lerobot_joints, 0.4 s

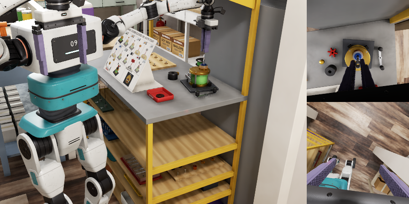R joints 130 42 -89 94 -56 115 -121, 385 -215 390, 0 0 -100, 0 -100 0, 128. L joints 36 101 -29 61 -86 101 -146, 264 730 208, 0 0 -100, 93 -36 0, 15. Torso joints 390. Base. Camera 1231 -768 727, -60 68 -43, 75 67 1
{"right_j1.pos": 130.3, "right_j2.pos": 42.5, "right_j3.pos": -88.5, "right_j4.pos": 93.6, "right_j5.pos": -56.1, "right_j6.pos": 115.1, "right_j7.pos": -120.7, "right_grip.pos": 100, "left_j1.pos": 35.9, "left_j2.pos": 101.5, "left_j3.pos": -28.8, "left_j4.pos": 61.0, "left_j5.pos": -85.6, "left_j6.pos": 101.2, "left_j7.pos": -145.7, "left_grip.pos": 11, "t1.pos": 390.0, "forward.pos": 0.0, "left.pos": 0.0, "turn_left.pos": 0.0}

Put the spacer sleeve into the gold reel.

{"right_j1.pos": 130.3, "right_j2.pos": 42.4, "right_j3.pos": -88.5, "right_j4.pos": 93.6, "right_j5.pos": -56.1, "right_j6.pos": 115.1, "right_j7.pos": -120.6, "right_grip.pos": 100, "left_j1.pos": 38.0, "left_j2.pos": 102.5, "left_j3.pos": -37.5, "left_j4.pos": 63.0, "left_j5.pos": -81.7, "left_j6.pos": 95.4, "left_j7.pos": -145.3, "left_grip.pos": 0, "t1.pos": 390.0, "forward.pos": 0.0, "left.pos": 0.0, "turn_left.pos": 0.0}
